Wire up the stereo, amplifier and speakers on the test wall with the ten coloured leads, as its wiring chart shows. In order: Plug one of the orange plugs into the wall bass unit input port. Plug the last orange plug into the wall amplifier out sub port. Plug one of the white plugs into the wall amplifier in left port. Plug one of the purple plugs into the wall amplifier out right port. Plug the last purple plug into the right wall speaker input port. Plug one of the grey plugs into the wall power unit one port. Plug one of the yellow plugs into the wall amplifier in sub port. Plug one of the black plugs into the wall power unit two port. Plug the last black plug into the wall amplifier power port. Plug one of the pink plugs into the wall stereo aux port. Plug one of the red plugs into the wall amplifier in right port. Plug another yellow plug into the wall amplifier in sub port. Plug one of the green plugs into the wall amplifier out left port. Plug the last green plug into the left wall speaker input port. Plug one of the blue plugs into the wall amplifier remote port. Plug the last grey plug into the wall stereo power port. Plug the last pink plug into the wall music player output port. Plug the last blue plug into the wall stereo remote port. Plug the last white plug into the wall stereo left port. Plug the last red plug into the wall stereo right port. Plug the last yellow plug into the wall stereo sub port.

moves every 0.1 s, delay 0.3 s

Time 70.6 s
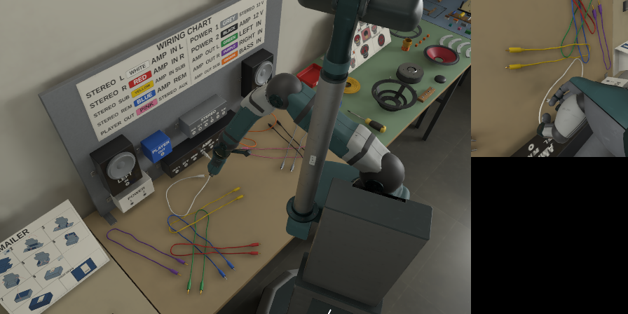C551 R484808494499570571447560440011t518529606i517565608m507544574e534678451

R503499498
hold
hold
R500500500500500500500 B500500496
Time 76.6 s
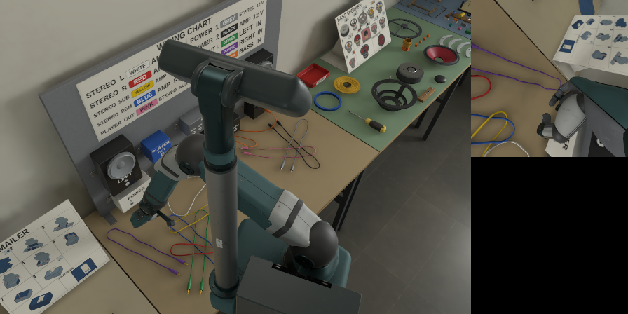C551 R423809430516586549410533472011t518529606i517565608m507544574e479677394

R483504494489523511500
R483503494488523511500
R484503494488523511500
R485504494488523511500
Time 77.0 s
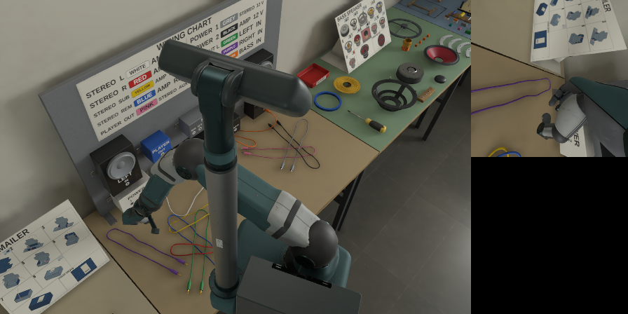C551 R416811427516595528401516503011t518529606i517565608m507544574e477680394

R485504494487522511500
R485504494487522511500
R486504495488520511500
R487504496489519510500
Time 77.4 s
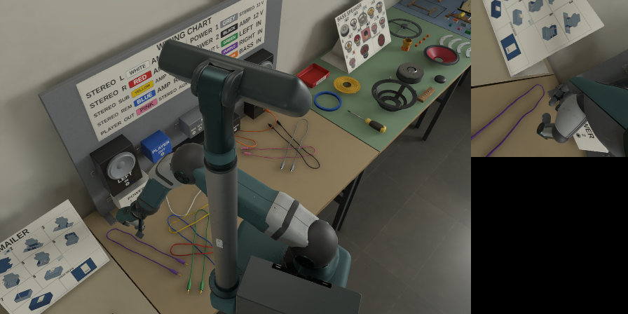C551 R408813424506600506407504535011t518529606i517565608m507544574e475684393

R487507498489517509500
R484510502491514508500
R484515508494509505500
R484517514498505502500
